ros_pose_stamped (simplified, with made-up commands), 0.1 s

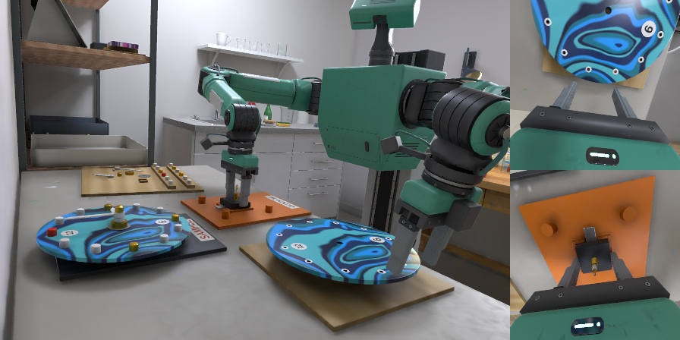R 536 14 35, 0 1 -100, 7 -100 -1, 59. L 511 515 84, 0 -22 -98, -100 -1 0, 70. Base. Camera 962 799 292, -51 -84 -19, -86 50 8
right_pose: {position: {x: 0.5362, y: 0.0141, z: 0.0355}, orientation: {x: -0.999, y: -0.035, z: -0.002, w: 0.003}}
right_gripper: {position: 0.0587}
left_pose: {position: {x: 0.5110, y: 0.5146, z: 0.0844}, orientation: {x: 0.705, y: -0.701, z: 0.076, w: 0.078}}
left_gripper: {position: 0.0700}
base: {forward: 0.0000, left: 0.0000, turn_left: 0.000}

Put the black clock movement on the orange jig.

right_pose: {position: {x: 0.5388, y: 0.0106, z: 0.0347}, orientation: {x: -0.999, y: -0.033, z: 0.003, w: 0.001}}
right_gripper: {position: 0.0489}
left_pose: {position: {x: 0.5105, y: 0.5141, z: 0.0852}, orientation: {x: 0.705, y: -0.701, z: 0.076, w: 0.077}}
base: {forward: 0.0000, left: 0.0001, turn_left: 0.000}
